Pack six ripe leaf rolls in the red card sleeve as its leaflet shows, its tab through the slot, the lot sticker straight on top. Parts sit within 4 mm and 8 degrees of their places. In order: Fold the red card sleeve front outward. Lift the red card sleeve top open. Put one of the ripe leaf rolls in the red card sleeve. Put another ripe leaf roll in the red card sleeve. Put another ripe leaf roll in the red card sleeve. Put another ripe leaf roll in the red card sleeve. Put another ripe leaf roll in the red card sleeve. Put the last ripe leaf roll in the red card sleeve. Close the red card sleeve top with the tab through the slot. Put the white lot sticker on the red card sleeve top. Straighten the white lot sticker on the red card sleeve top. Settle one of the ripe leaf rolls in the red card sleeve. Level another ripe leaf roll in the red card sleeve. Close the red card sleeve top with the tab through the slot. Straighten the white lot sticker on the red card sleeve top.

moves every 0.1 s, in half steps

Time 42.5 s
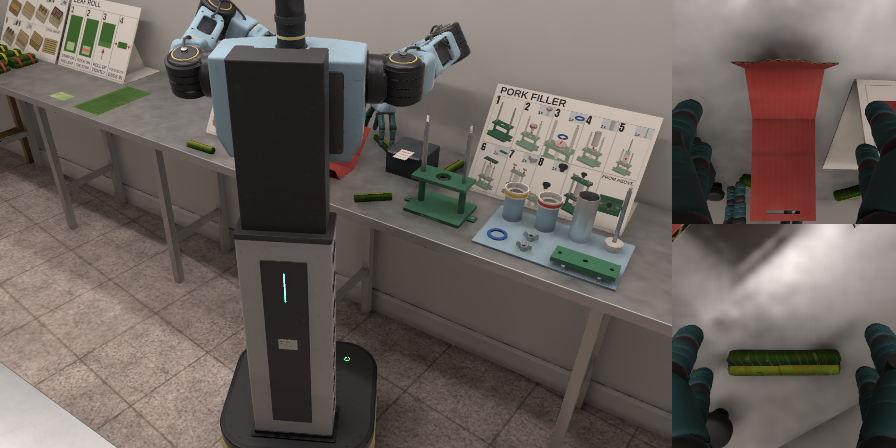C533 R531705688487599494465501594112t519436631i519565631m481565631r481435631e567616629 L493692643514597522416500554112t519566631i519434631m481433631r481566631e420603647

R497534495t500513504i500480505m500480505r500520505
R499514496t500504499i500496499m500496499r500503499
R499504497t500499498i500501498m500504498r500496498
Rt500498497i500504497r500495498
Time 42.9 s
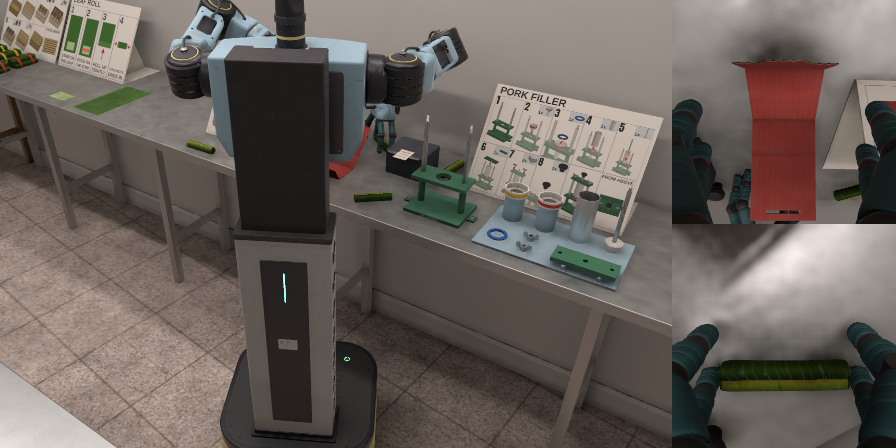C533 R531709688487599495465500594095t519444632i519555632m481560631r481440632e567619629 L493692643514597522416500554112t519566631i519434631m481433631r481566631e420602647

Rt500501499i500500499m500499500r500500499
Rt500513502i500481502m500478503r500522503
Rt500502500i500498500m500495500r500505500
Rt500503500i500497500m500495501r500506501
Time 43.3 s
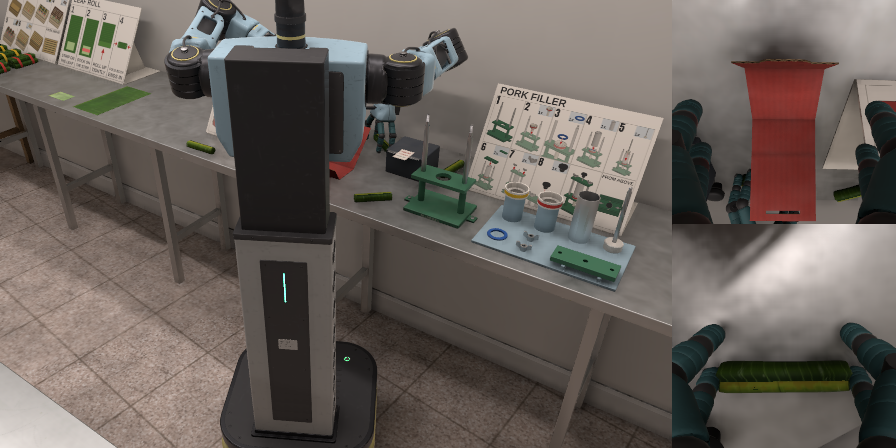C533 R531710688487599495465500594081t519450632i519548633m481558632r481442631e567619629 L493692643514597522416500554112t519566631i519434631m481433631r481566631e420603647

Rt500495499i500507498m500497499r500504499
R499496497m500495500
Rr500505500e492492506
Rm500494501
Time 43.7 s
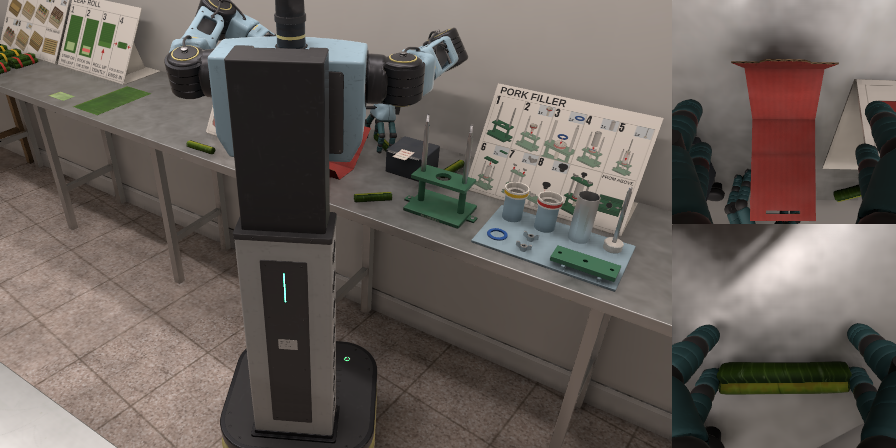C533 R531710688487599495465500594092t519446631i519554631m481557631r481443630e566618629 L493692643514597522416500554112t519566631i519434631m481433631r481566631e420603647

Rm500494500r500506501
hold
Rm500494500r500507501
Rm500494501
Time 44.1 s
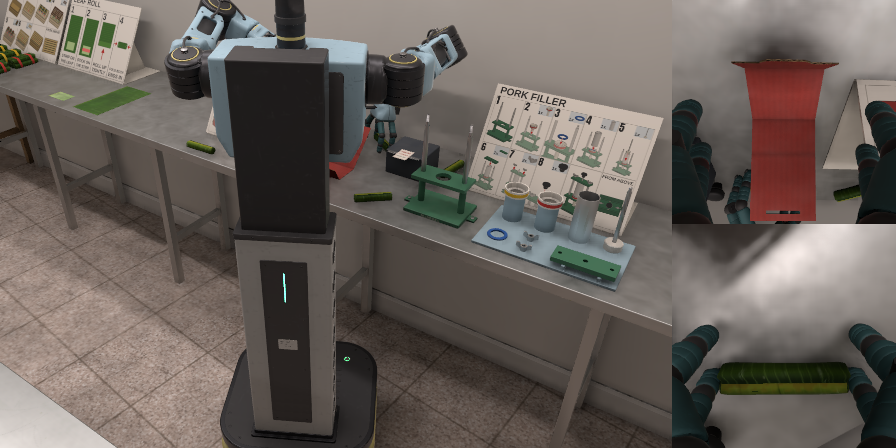C533 R531709688487599495465500594092t519446631i519554631m481556630r481444630e566617630 L493692643514597522416500554112t519566631i519434631m481433631r481566631e420603647

R499482497r500507502 L473498499
R499456497501498498500m500494502r500507502 L423500502
R499422497501494498500 L378500505e386476489
R496390499501486496500m500493502r500507501 L351502504e362478477
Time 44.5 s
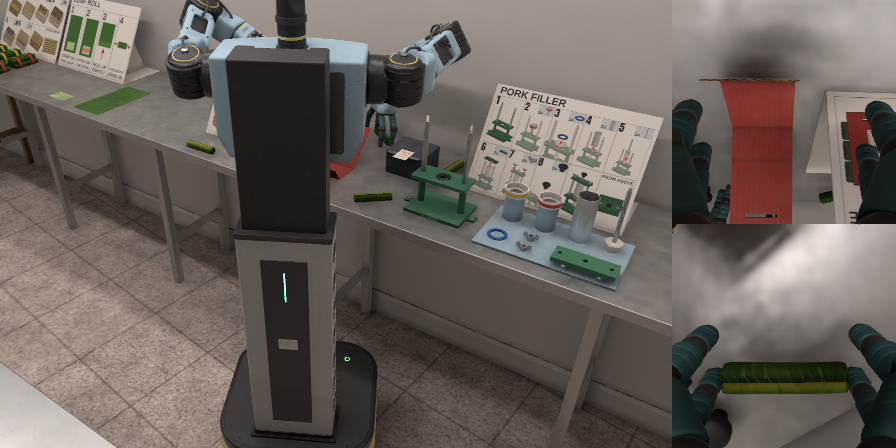C533 R531702688487599495463500593093t519446631i519554631m481556631r481445631e567614629 L481692644514596522416500554112t519566631i519434631m481433631r481566631e411601646

R487374489502478494500r500507501 L341504503e352482463
R477370473502470494500 L341508503e335512446
R458388448503466492500 L343512504e315550423
R438416422503464492500m500493501 L343514504e307582390
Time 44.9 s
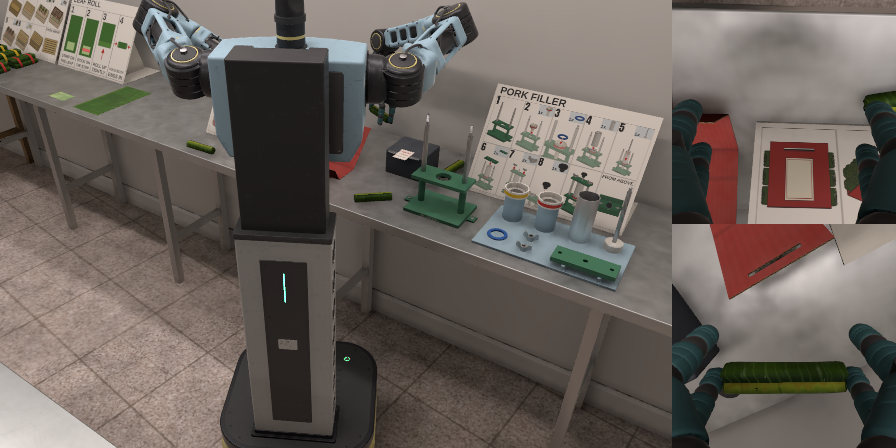C533 R527683684491600496449499586093t519445631i519554631m481555631r481445631e570603626 L456693645515596522416501554112t519566631i519434631m481433631r481566631e385602639

R421450404503464492500 L367514501e342580387
R411478390502466494500 L411510500e405550419
R409502387502468494500
R412522386501468496500
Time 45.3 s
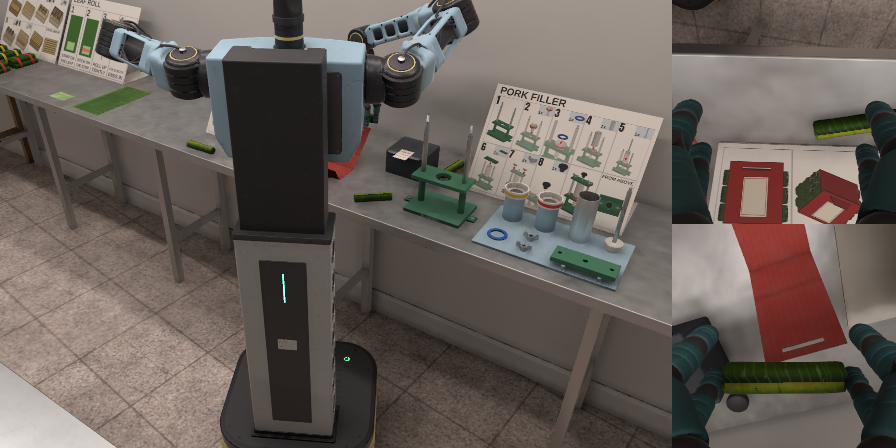C533 R513679667496600497434500575093t519445631i519554631m481554631r481446631e570596623 L441695645515596522416500554112t519566631i519434631m481433631r481566631e364611624

R413538388501468496500 L500500500499500502500
R413550390503468497500
R414558393503468497500
R416562393503468497500m500495501e428510537
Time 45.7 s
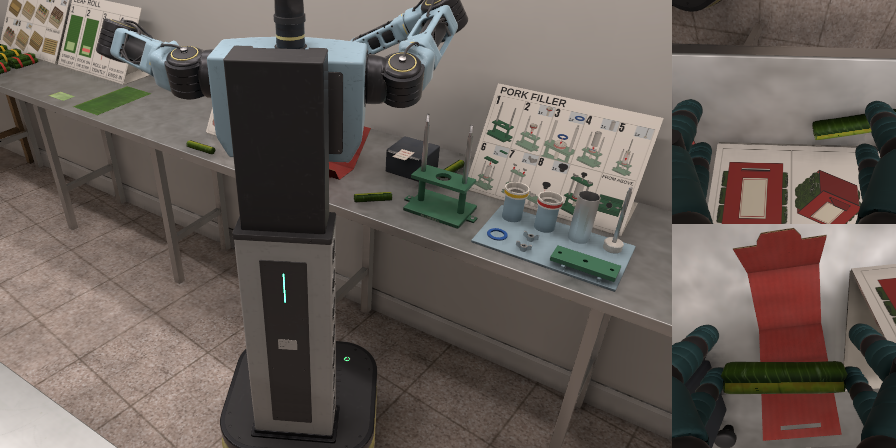C533 R499687650500600499421500562093t519445631i519554631m481554631r481446631e564595627 L441695646514597522416500554112t519566631i519434631m481433631r481566631e364612624

R431554411503474499500r500505501e432510532
R457534441
R482516473
R497504490
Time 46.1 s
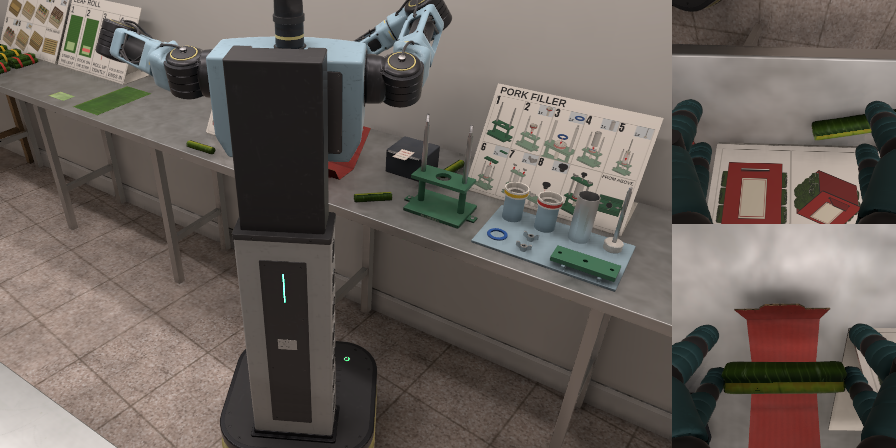C533 R491693641500600500416500555093t519445631i519554631m481554631r481446631e555596631 L441695646514597522416500554112t519566631i519434631m481433631r481566631e364611624

Rm500496501r500504501
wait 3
R503500499
Rm500497501r500503501
hold
R503500499
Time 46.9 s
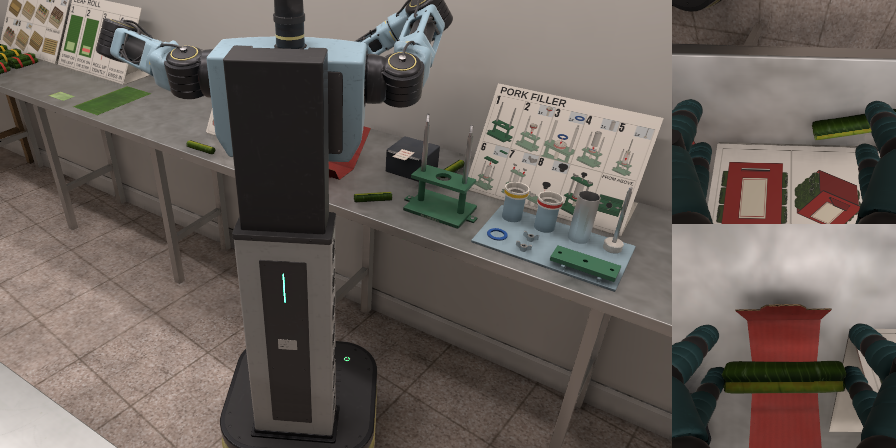C533 R492693641500600499416500555093t519446631i519554631m481554632r481446632e555597631 L441695646514597522416500554112t519566631i519434631m481433631r481566631e364611624

Rm500497500
Rr500503500
hold
R504504501
R516524522492498506500
R530546544486498510500r500502500
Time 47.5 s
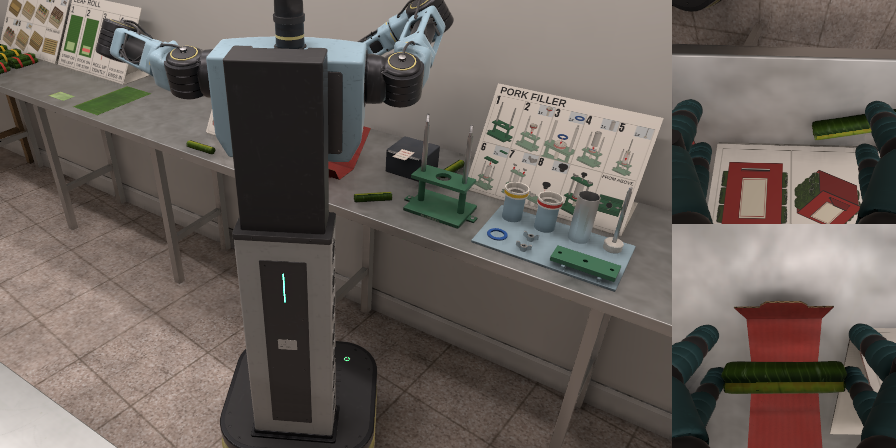C533 R493695643499600497416501554093t519445631i519554631m481554631r481446631e556598631 L441695646514597522416500554112t519566631i519434631m481433631r481566631e364611624

R535562552483500513500m500498500
R533566545485500512500
R522560529491500508500
R513552513
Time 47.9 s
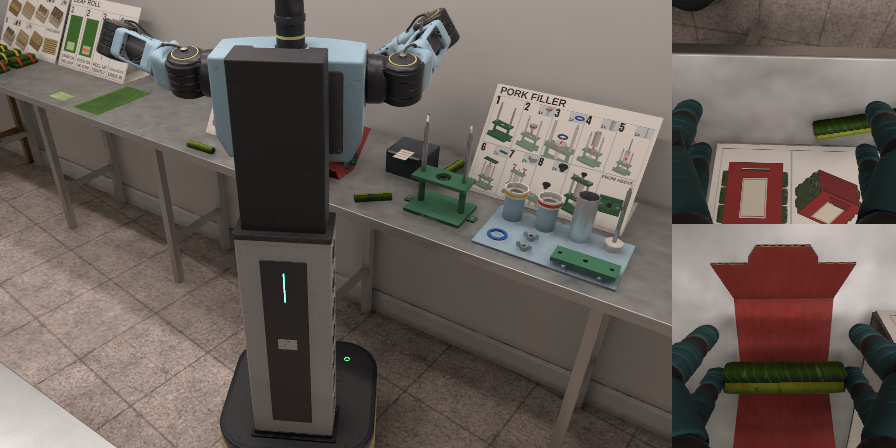C533 R497705650493599489416500554093t519446631i519554631m481554631r481446631e560608632 L442695646514597522416500554112t519566631i519434631m481433631r481566631e364611624

R503536503
R500522500t500494500i500506500m500504501r500496501
R501510498t500488500i500512500m500512501r500488501
Rt500490500m500513500r500487500
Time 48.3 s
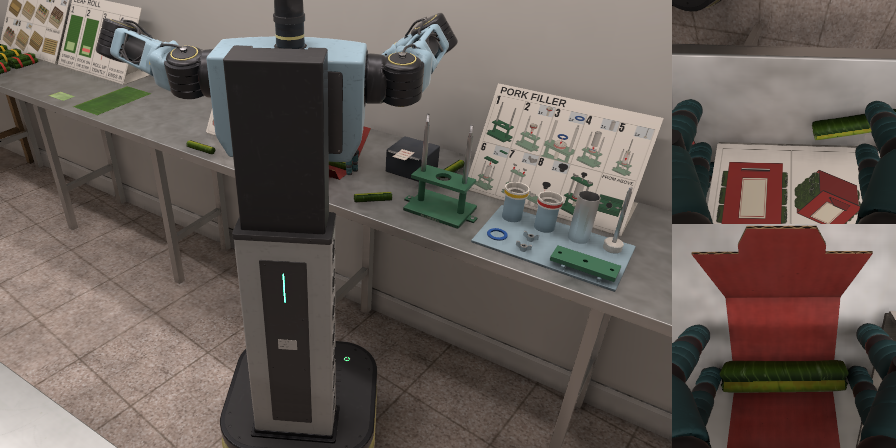C533 R497709650493599489416500554110t519436631i519562631m481562632r481438632e560611632 L441695646514597522416500554112t519566631i519434631m481433631r481566631e364611624

R503502499500500500500i500506500m500508499r500492499
Rm500502499r500498499
R501500498
hold
hold
